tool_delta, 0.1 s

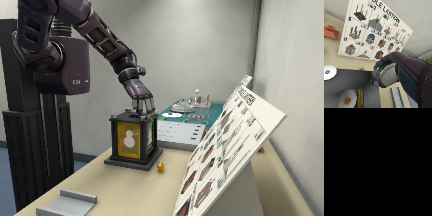R -52 152 610, 3 100 5, 65 1 -76, 23, tips 12 21 105, 20 56 105, 5 56 105, -9 35 47, -18 35 42. Base. Camera 287, 0 20 98, 100 -2 0

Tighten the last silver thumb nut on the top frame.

R499500501500500442504t500499500i500502500m500503500r500500500l500500500 B500500500
